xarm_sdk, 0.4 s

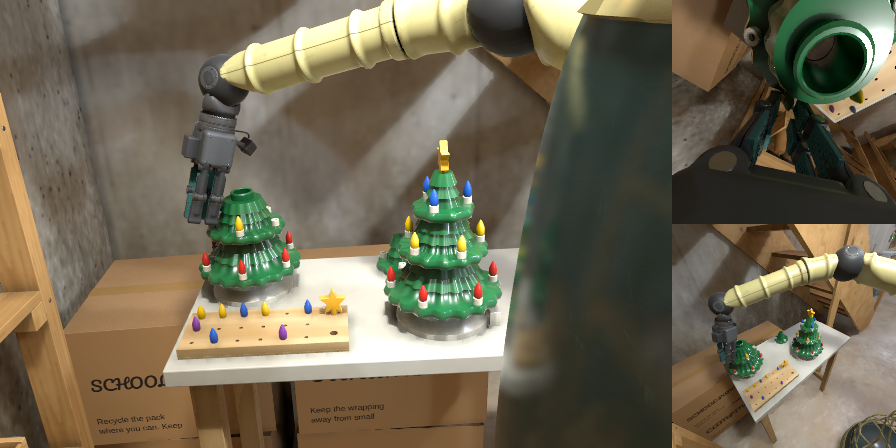R 955 107 170, 0 31 -95, -100 -2 0, 20. Base. Camera -21 276 504, 85 -37 -36, -42 -91 -6
arm.set_servo_cartesian([955.2, 107.4, 169.5, -179.8, 17.8, -88.8])
arm.set_gripper_position(151)
base.move(0.0, 0.0, 0.0)

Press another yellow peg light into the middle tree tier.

arm.set_servo_cartesian([954.0, 107.5, 184.0, -179.3, 17.8, -89.1])
